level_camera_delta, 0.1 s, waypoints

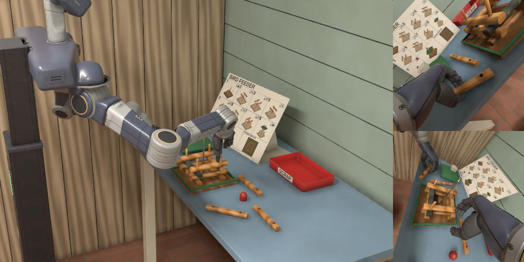R 87 866 1766, -1 100 8, 4 -8 100, 38, tips 15 20 125, 24 73 126, 6 73 125, -10 41 66, -21 39 59. L -129 1005 2046, 9 100 1, -98 9 -15, 16, tips 14 -29 124, 24 -60 126, 6 -61 125, -10 -43 56, -22 -42 51. Base. Camera 1021, 0 40 92, 100 -1 0

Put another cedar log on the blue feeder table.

R474492517501474500501t500500500i500501500m500500500r500500500l500500499 L500501500500499500486t502480494i498513496m500509496r500501500l501500500 B501501500
